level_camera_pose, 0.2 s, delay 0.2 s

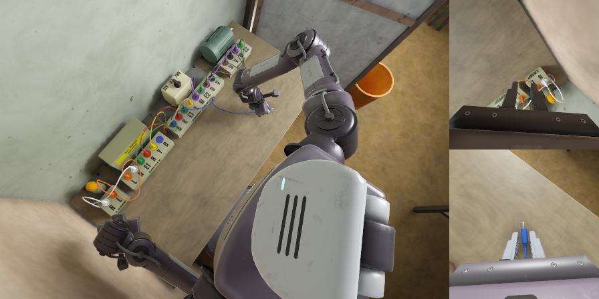R 246 1101 486, 50 86 9, 19 0 -98, 20. L -284 888 -25, -17 98 12, -97 -15 -17, 24. Base. Camera 1939, 4 97 25, 100 -5 0
R561775372550586509519500402020 L429722244483598512403485483024 B500500500

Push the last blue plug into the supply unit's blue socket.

R561774371550586509519500402000
